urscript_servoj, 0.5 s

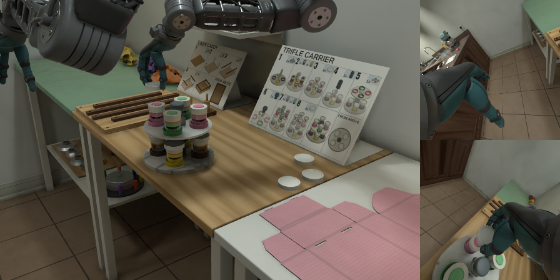R joints 5 27 -40 109 -8 -76 61, 459 -157 232, 0 -1 -100, 97 -26 0, 50, tips 15 11 124, 24 75 125, 6 77 126, -10 43 56. L joints 28 15 -32 82 9 -66 31, 632 148 282, 0 0 -100, -100 0 0, 96, tips 15 12 123, 21 -106 124, 4 -106 125, -13 -107 122. Torso joints 768. Base. Camera -246 750 551, 46 -79 -40, -87 -50 -1
servoj([0.0899, 0.4697, -0.6956, 1.9009, -0.1462, -1.3244, 1.0711]) # right
rq_move(123) # right
set_thumb([0.015, 0.011, 0.124]) # right
set_index([0.024, 0.075, 0.125]) # right
set_middle([0.006, 0.077, 0.126]) # right
set_ring([-0.010, 0.043, 0.056]) # right
servoj([0.4873, 0.2655, -0.5610, 1.4235, 0.1486, -1.1508, 0.5402]) # left
rq_move(0) # left
set_thumb([0.015, 0.012, 0.123]) # left
set_index([0.021, -0.106, 0.124]) # left
set_middle([0.004, -0.106, 0.125]) # left
set_ring([-0.013, -0.107, 0.122]) # left
set_torso([0.768])
set_base([0.000, 0.000, 0.0000])

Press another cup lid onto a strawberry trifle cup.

servoj([0.0839, 0.4647, -0.6991, 1.8765, -0.1577, -1.2985, 1.0817]) # right
rq_move(162) # right
set_thumb([0.016, 0.039, 0.119]) # right
set_index([0.022, 0.062, 0.122]) # right
set_middle([0.006, 0.063, 0.122]) # right
set_ring([-0.010, 0.043, 0.055]) # right
